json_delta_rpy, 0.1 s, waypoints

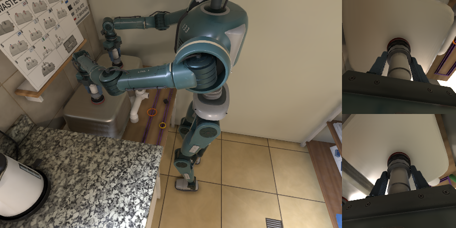R 578 -271 202, 0 0 -100, -37 -93 0, 54. L 580 51 200, -1 -1 -100, -100 2 1, 54. Base. Camera 73 738 927, 9 -64 -77, -99 -16 2

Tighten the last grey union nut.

{"right": {"position": {"x": -1.4, "y": 0.8, "z": -0.2}, "rotation": {"roll": -0.4, "pitch": 0.4, "yaw": -40.1}, "grip": 0.40}, "left": {"position": {"x": -0.7, "y": -0.3, "z": 1.0}, "rotation": {"roll": -0.2, "pitch": -0.7, "yaw": -36.9}, "grip": 0.40}, "base": {"forward": -0.2, "left": 0.1, "turn_left": 0.0}}
